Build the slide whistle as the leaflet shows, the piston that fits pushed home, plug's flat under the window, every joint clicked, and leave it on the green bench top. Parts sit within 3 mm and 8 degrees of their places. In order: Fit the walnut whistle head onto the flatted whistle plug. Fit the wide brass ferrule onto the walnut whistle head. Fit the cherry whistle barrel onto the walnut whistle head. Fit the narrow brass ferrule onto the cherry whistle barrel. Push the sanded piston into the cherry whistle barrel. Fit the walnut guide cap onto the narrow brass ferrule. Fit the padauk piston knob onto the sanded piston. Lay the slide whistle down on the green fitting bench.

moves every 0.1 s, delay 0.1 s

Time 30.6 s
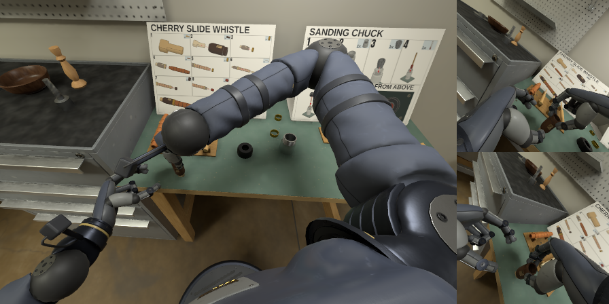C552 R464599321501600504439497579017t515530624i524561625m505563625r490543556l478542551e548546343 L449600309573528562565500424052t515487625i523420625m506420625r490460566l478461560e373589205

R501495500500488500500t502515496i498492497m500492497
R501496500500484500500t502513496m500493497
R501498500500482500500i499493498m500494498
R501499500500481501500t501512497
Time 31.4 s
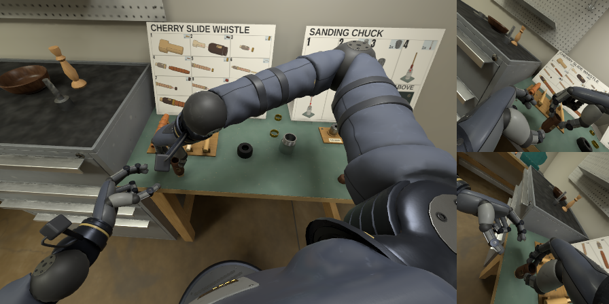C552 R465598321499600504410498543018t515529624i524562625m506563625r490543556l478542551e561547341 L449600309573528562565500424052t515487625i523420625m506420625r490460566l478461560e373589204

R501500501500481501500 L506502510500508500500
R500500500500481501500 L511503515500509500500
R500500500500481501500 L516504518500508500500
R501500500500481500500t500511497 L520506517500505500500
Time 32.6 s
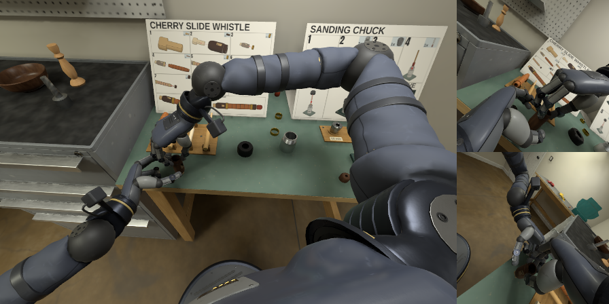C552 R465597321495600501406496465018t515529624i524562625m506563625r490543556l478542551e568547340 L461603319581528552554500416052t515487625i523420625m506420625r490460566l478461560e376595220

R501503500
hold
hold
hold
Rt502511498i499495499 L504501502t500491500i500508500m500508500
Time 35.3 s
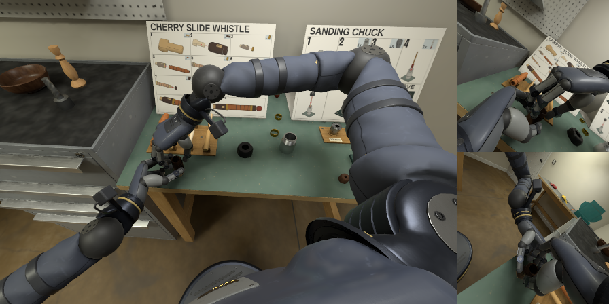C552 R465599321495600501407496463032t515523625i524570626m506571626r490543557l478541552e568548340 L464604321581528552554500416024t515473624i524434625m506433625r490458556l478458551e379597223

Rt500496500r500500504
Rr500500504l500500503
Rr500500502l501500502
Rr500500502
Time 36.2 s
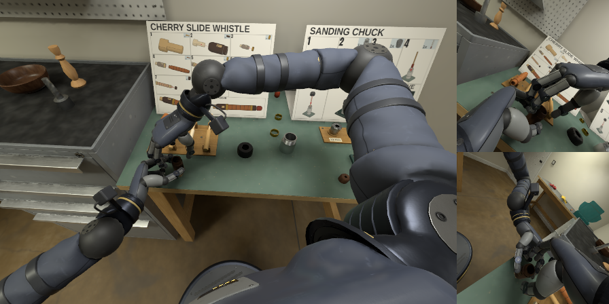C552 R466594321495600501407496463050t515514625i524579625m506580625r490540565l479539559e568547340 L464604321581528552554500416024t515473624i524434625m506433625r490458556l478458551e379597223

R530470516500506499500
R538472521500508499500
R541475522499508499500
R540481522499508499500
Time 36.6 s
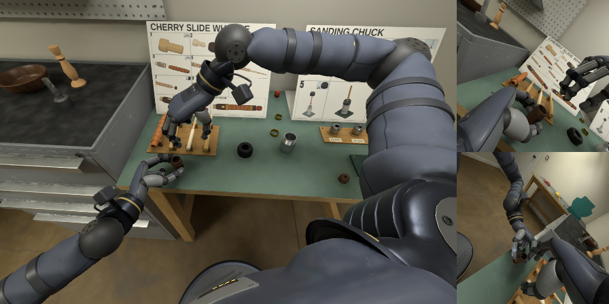C552 R479582328496600501404496472050t515514625i524579625m506580625r490540566l479539559e579543336 L464604321581528552554500416024t515473624i524434625m506433625r490458556l478458551e379597223

R540491523499508499500
R541503524500508499500
R543514524500508499500e533505476
R543519524500508499500
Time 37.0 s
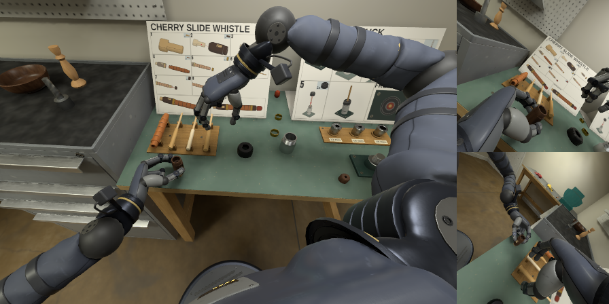C552 R497580338497600501401497483050t515514625i524579625m506580625r490540566l479539559e595545327 L464604321581528552554500416024t515473624i524434625m506433625r490458556l478458551e379597223

R542519524499508499500
R542520523499508498500
R542520523500508498500
R543520524500508499500
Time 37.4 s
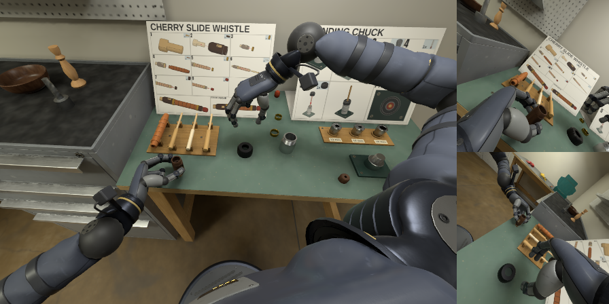C552 R515588348498600500400498495050t515514625i524579625m506580625r490540566l479539559e608548316 L464604321581528552554500416024t515473624i524434625m506433625r490458556l478458551e379597223

R543519524500508499500
R542519523500508499500
R539520522500507499500
R529523516500505499500
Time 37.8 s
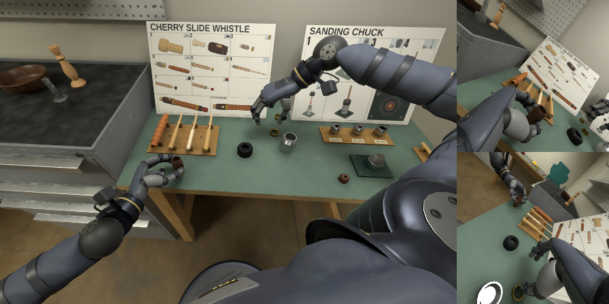C552 R534597358499600500400499507050t515514625i524579625m506580625r490540566l479539559e615550306 L464604321581528552554500416024t515473624i524434625m506433625r490458556l478458551e379597223

R517524510500503499500
R507520504
R502515501
R500507500
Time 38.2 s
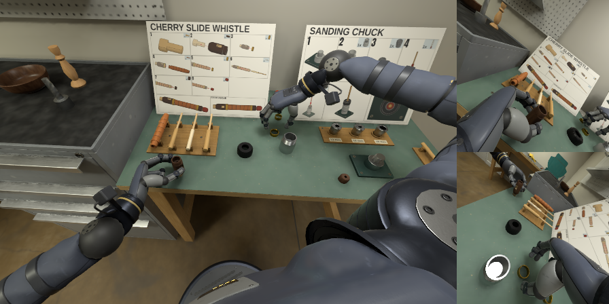C552 R540606362500600500401500511050t515514625i524579625m506580625r490540566l479539559e617551304 L464604321581528552554500416024t515473624i524434625m506433625r490458556l478458551e379597223

hold
hold
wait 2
R499505500t500509500i500491500m500491500
R499510500t500512500i500488500m500488500
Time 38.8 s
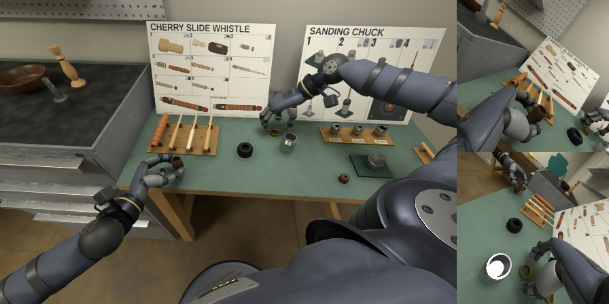C552 R540607362500600500401500511050t515514625i524579625m506580625r490540566l479539559e617551304 L464604321581528552554500416024t515473624i524434625m506433625r490458556l478458551e379597223

R500512500t500512500i500488500m500488500
R500511500t500502499i499498499m500499499
R500508500t500506498i499496499m500497499r500500499l500500499
R500505500t500500499i500499500m500499500r500500501l500499500
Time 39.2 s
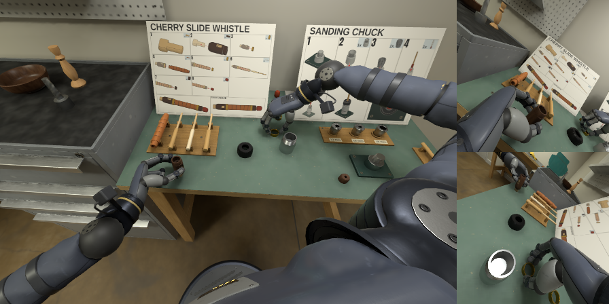C552 R540612362500600500401500511028t515525624i524568625m506569625r490540566l479539559e617552304 L464604321581528552554500416024t515473624i524434625m506433625r490458556l478458551e379597223

R500503500t500504500i500497500m500496500r499500500
Rt501508499i499495499m500496499r500500497l501500498
Rt501509498i499495499m500496498r500500497
Rt501509498m500496499r500500497l501501497
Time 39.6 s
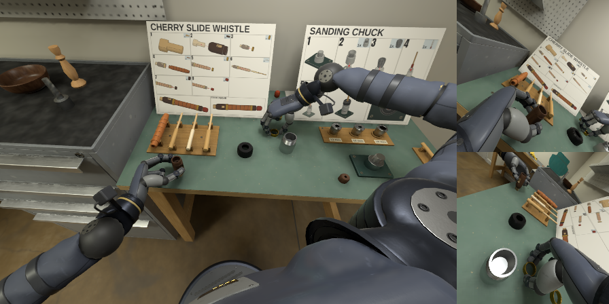C552 R540613362500600500401500511024t515527624i524566625m506567625r490540564l479539558e616552305 L464604321581528552554500416024t515473624i524434625m506433625r490458556l478458551e379597223

Rr500500497l501501497
hold
Rt500509498i499495499m500495499r500500497l500500498
Rm500495498r500500497l500500498
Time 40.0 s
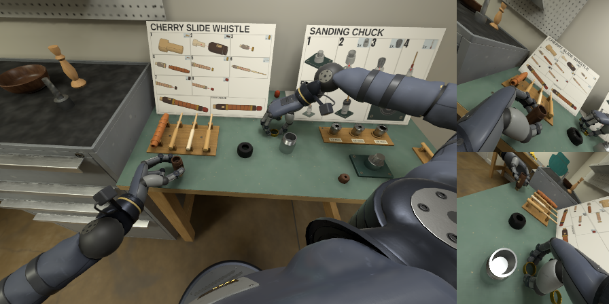C552 R540613362500600500401500511024t515527624i524566625m507567625r490540561l479540555e616552305 L464604321581528552554500416024t515473624i524434625m506433625r490458556l478458551e379597223

R499498500l500500498
R498486499
R495474497500499500500t501510498r500501498l500501498
R483469490501496501500
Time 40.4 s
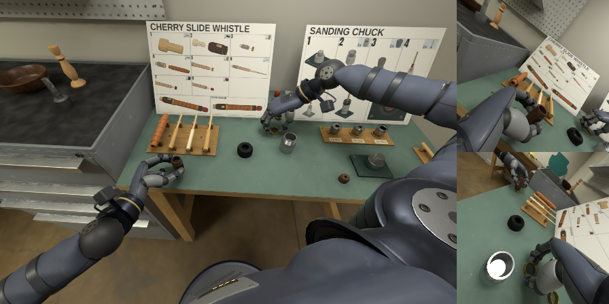C552 R540609362500600500401500511024t515527624i523566625m507566625r490540558l479540552e616552304 L464604321581528552554500416024t515473624i524434625m506433625r490458556l478458551e379597223

R470469482502493501500 Lt502492498i500505499r500499500
R463471478502492501500r499502499l500501499
R461474477502492501500e489494515 L500500500e500500500
R459477477503491501500
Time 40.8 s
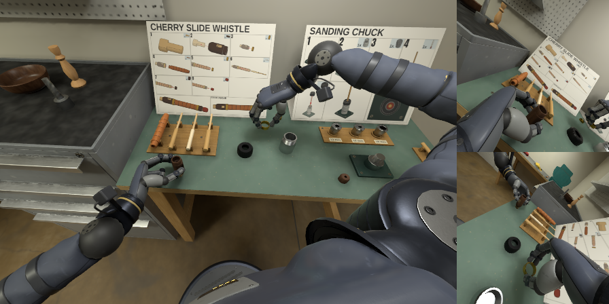C552 R527597354498600502400498501023t515527624i523566625m507566625r490542556l478541551e615551307 L464604321581528552554500416024t516473624i524434625m506433625r490457556l478458551e379597223

R459481476503491501500
R457489474502491501500
R455495474502491501500
R454497473502491501500
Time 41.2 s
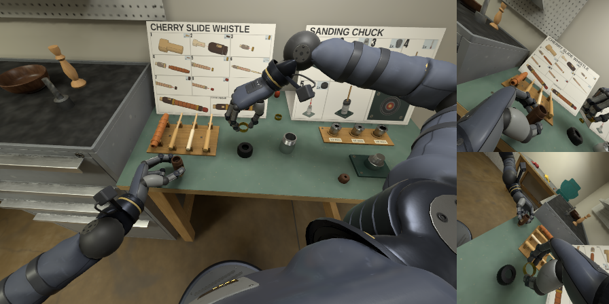C552 R508590344497600506401498488023t515527624i523566625m507566625r490543556l478542551e608549316 L464604321581528552554500416024t516473624i524434625m506433625r490457556l478458551e379597223

R455497473502492502500
R455497473503491502500e466493525
R455497473503491501500e463490525
R455497473503491501500
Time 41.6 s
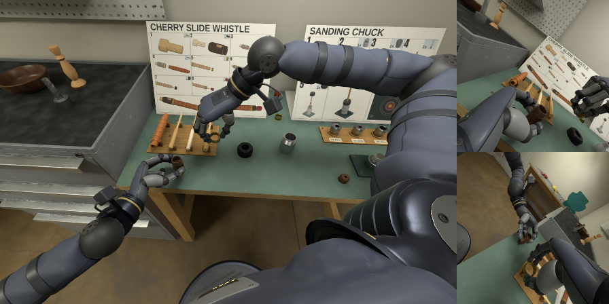C552 R488589333494599510403497474023t515527624i523566625m507566625r490543556l478542551e594547328 L464604321581528552554500416024t516473624i524434625m506433625r490457556l478458551e379597223

R455498474502492502500
R458499476502492502500
R465503479502493501500 Lt500491498m500503500
R479509487501496501500
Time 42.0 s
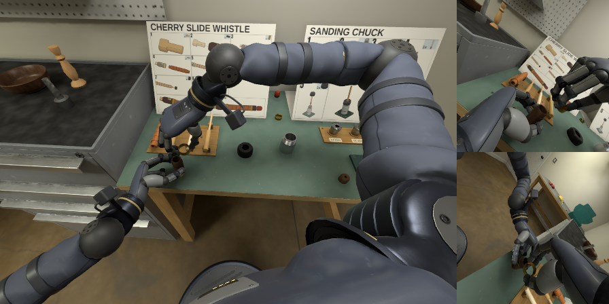C552 R470588322492599512407497462024t515527624i523566625m507566625r490543556l478542551e576545337 L464604321581528552554500416024t516473624i524434625m506433625r490457556l478458551e379597223

R492513495e492502502
R499509499e498500500
Re500500500
R500500499
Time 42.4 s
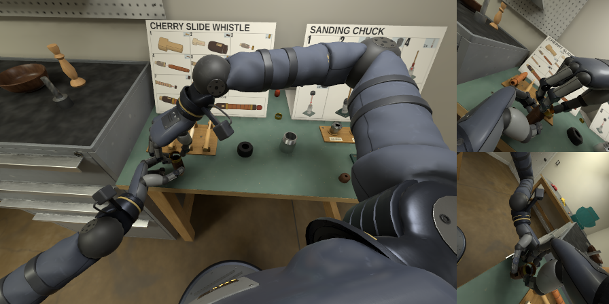C552 R466592320491599512408497461023t515527624i523566625m507566625r490543556l478542551e569545339 L464604321581528552554500416024t515473624i524434625m507433626r490457556l478458551e378597223

hold
hold
hold
R500501500502500498500
R499503500503501496500
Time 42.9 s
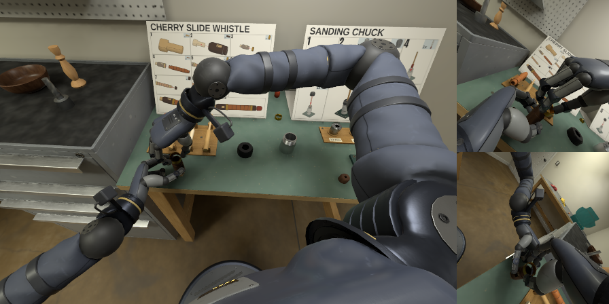C552 R466592320491599512408496461023t515527624i523566625m507566625r490543556l478542551e569545339 L464604321581528552554500416024t515473624i524434625m507433626r490457556l478458551e379597223

R498503499502501496500
R499504500501500498500
R500503501
R500501501
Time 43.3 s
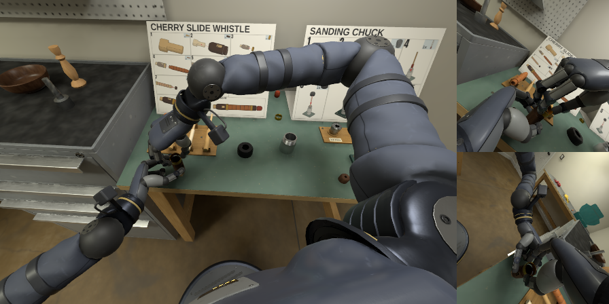C552 R466594320495599515408502461023t515527624i523566625m507566625r490543556l478542551e567544340 L464604321581528552554500416024t515473624i524434625m507433626r490457556l478458551e379597223

R499500501
R499500501499500500500
R499501502496500498500
R499501503493500497500
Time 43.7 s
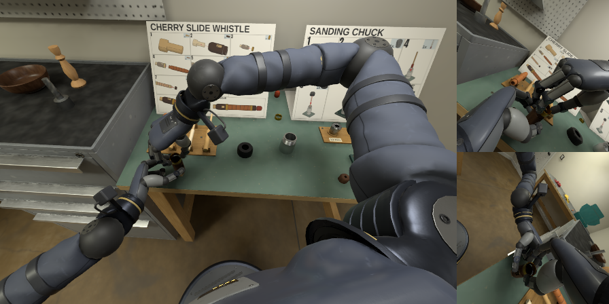C552 R465594321495599515408502461023t515527624i523566625m507566625r490543556l478542551e567544340 L464604321581528552554500416024t515473624i524434625m507433626r490457556l478458551e379597223

R499502503492500497500
R500502502493500497500 Lt501492498i499505498m499504498
R500501501495500498500
R500500500498500499500
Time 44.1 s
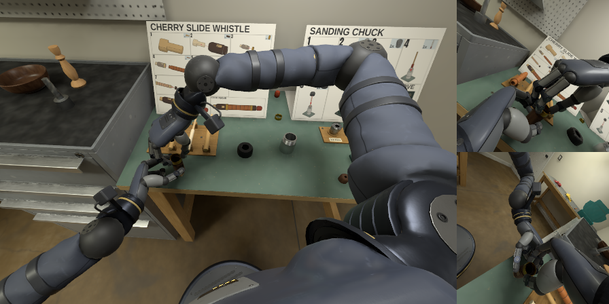C552 R465595321500600504408502461023t515527624i523566625m507566625r490543556l478542551e565546340 L464604321581528552554500416024t515473624i524434625m506433625r490457556l478458551e379597223

R500500500
hold
hold
R500501500498500500500
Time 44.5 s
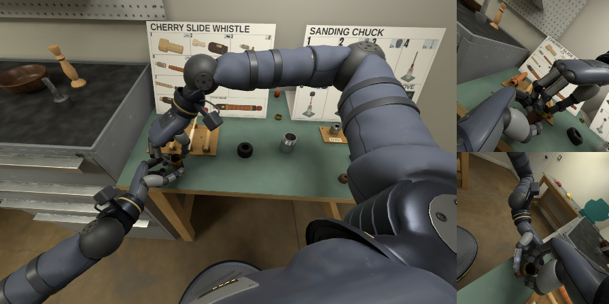C552 R465595321501600502408502461023t515527624i523566625m507566625r490543556l478542551e565547341 L464604321581528552554500416024t515473624i524434625m506433625r490457556l478458551e379597223

R500502501496500499500
R500504501
R500504500
R500503499
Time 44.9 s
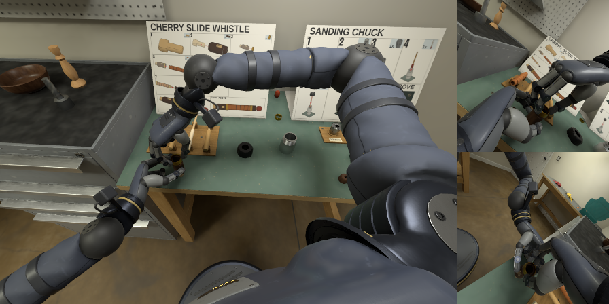C552 R465596321502600499408501461023t515527624i523566625m507566625r490543556l478542551e564548341 L464604321581528552554500416024t515473624i524434625m506433625r490457556l478458551e379597223

hold
hold
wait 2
R500500500t500505499i500497499m500498499
Rt501500500i500499500m500499500
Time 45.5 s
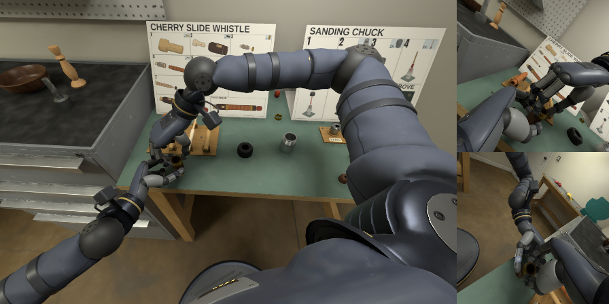C552 R465597321502600499408501461023t515527624i523566625m507566625r490543556l478542551e564548341 L464604321581528552554500416024t515473624i524434625m506433625r490457556l478458551e379597223

Rt500498500i500502500m500501500
Rt500497500i500503500m500503500
hold
Rt500499500
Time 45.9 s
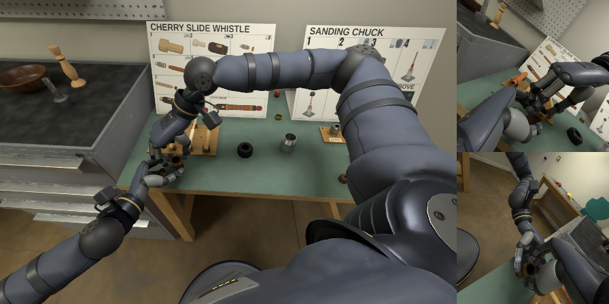C552 R465597321502600499408501461028t515525624i524568625m507568625r490543556l478542551e564548341 L464604321581528552554500416024t515473624i524434625m506433625r490457556l478458551e379597223

R500498500i500501500r500500503l500499503
R500495500i500501500r500499504
R500492500500500501500r500498507l501498506
R500492500l500499503
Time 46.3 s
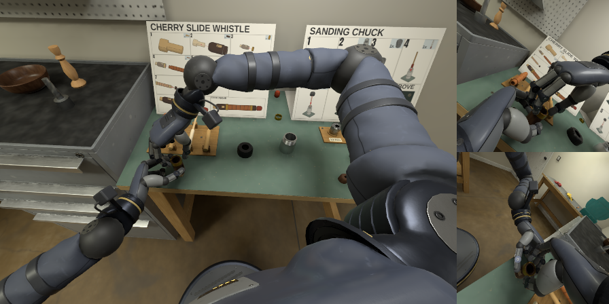C552 R465596321502600499408501461030t515524624i524569625m507570625r490542558l478541553e564548341 L464604321581528552554500416024t515473624i524434625m506433625r490457556l478458551e379597223

R500493500r500500503
Rr500500502l500500502
R499499500501500500500r500500502
Rr500500502
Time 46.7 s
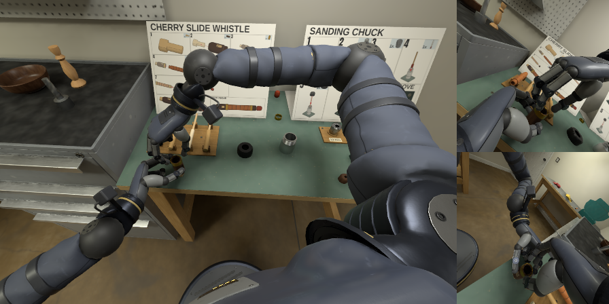C552 R465593321501600499408500461031t515524624i524570625m507570625r490541564l478540556e565547341 L464604321581528552554500416024t515473624i524434625m506433625r490457556l478458551e379597223

R500500500r500500502l501500502
hold
hold
Rt500505500i500495500m500496500
R500499499501500499500
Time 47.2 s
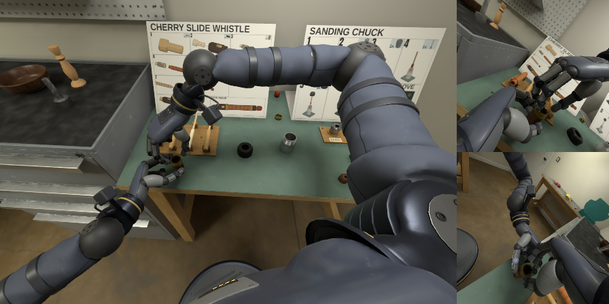C552 R465593321501600500408501461030t515524624i524569625m507570625r490541566l479540559e564547341 L464604321581528552554500416024t515473624i524434625m506433625r490457556l478458551e379597223

Ri500495500m500496500 Lt500491498i499504499m501503499
Rt500504500i500496500m500495500
Rt499500500i500499500m499500500
Rt501511497i499495498m499495498r500500498l500500499
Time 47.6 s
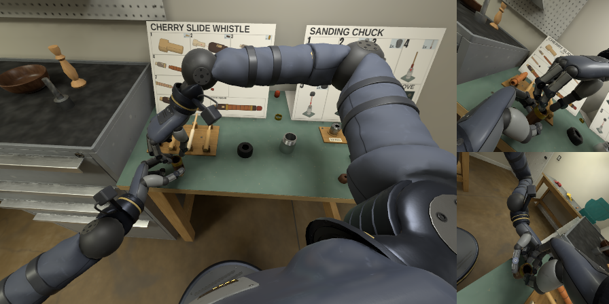C552 R465593321502600501408502461019t515530624i524563625m507564625r490541566l479540559e564546341 L464604321581528552554500416024t515473624i523434625m507433625r490457556l478458551e379597223

Rt500502500i500499500m500498500r500499500l500499500
R500501500t501508498i499496499m500496499r500500499
R500503500t501516494i499491498m500492497r500500497l500500498
R500506500t499497501i500502501m500501501r500500501l500500501
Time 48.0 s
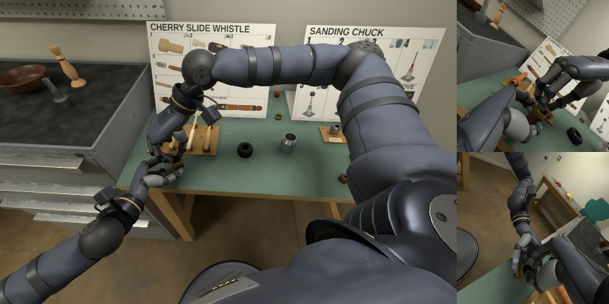C552 R465593321502600501408502461008t516537623i523560624m506560624r490540566l478539559e564546341 L464604321581528552554500416024t515473624i523434625m507433625r490457556l478458551e379597223

R500507500t500501500i500499500m500499500r500500499l501500500
R500508500t499489504i501505502m500505503r500500502l501500502
R501509500t500493502i501505501e502502500
R501512500t499491503i501507502m500506503e501502500
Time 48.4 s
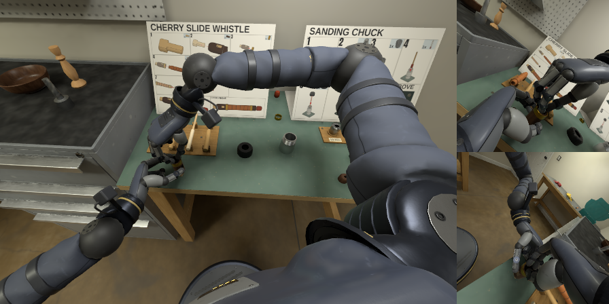C552 R464595322501600501408501461004t516538622i523557624m506558623r490540565l479539559e564547341 L464605321581528552554500416024t515473624i523434625m507433625r490457556l478458551e379597223

R501513500t499490503i502508502m501506503e500503500
R501514500t499489503i502508502m501507503
Rt499488503i502509503m501508504
Rt499487503i502510503m501509504
R500507500t498485503i502511503m500510504
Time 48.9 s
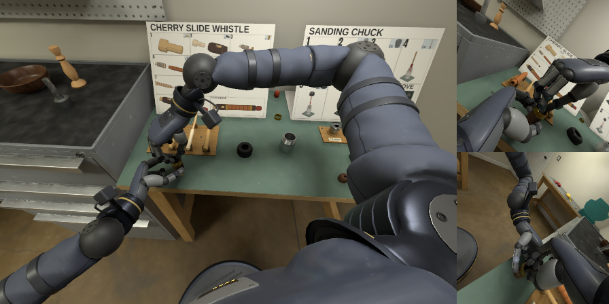C552 R464595322501600501408501461004t516538623i523557624m506558623r490540566l479539560e564547341 L464604321581528552554500416024t514472624i523434625m507432625r490457556l478458551e378597223

R500501500t498484503i502512503
R500497500t498483503i502513503m500511504 Lt502492498
R501495500t499489502i500503500m500506502
Rt501504500i499495499m500497499
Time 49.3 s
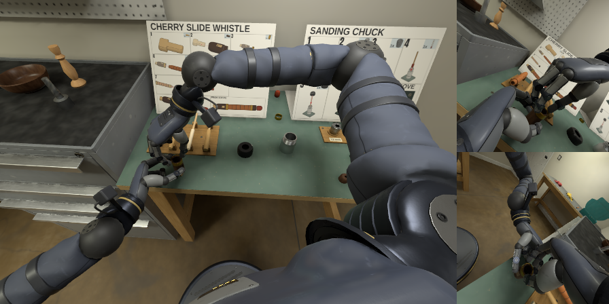C552 R465594321502600501408502461027t514525625i525568627m506567627r490540566l479539560e564546341 L464604321581527552554500416024t515472624i523434625m507433625r490457556l478458551e379597223

Rt501509499i499493499m500494498
Ri499495499
Rt500505499m500497499
hold
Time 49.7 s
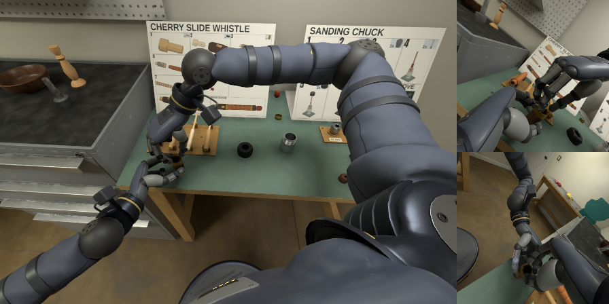C552 R465593321502600501408502461018t515530625i524562626m506563626r490540566l479539560e564546341 L464604321581528552554500416024t515473624i523434625m507433625r490457556l478458551e379597223

hold
R501500500500500502500
R501500500500500503500
R501503500
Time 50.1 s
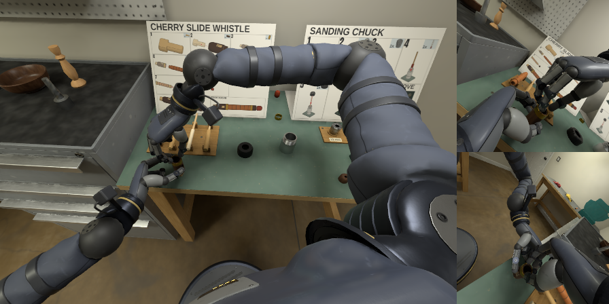C552 R465593321500600501408500461014t515532625i524561625m506562625r490540566l479539560e565546341 L464604321581528552554500416024t515473624i523434625m507433625r490457556l478458551e379597223

R500506500
R500508500
R500509500
R501512500
